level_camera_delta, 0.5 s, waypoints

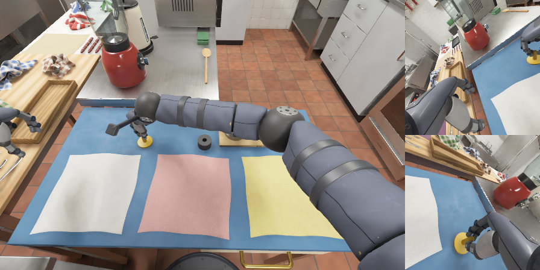R -212 527 417, 0 100 0, -67 0 75, 6, tips 15 34 124, 23 56 126, 6 54 126, -10 40 61, -21 40 55. L -470 415 307, 0 100 0, 8 0 -100, 66, tips 15 -6 125, 23 -87 125, 6 -88 126, -10 -40 66, -22 -39 60. Base. Head 0 52. Camera 1437, 0 79 62, 100 0 0

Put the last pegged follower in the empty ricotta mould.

R500470500500500500494t500508497i499496498m500495497r500501497l500500497 L499500499500500500501t500500500i500499500m500500500r500500500l501500499 B500500500 E500499
